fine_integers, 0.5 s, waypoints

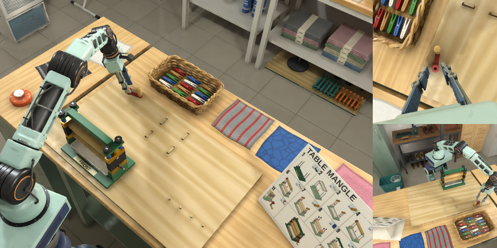R 708 6 61, 8 -25 -97, -95 -32 0, 39. Base. Camera -270 -619 1253, 58 20 -79, 37 -93 3
70816,629,6111,24096,-17321,3153,3926,0,0,0

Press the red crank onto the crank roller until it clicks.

70765,627,4369,24110,-17322,3171,3926,12,-2,-1
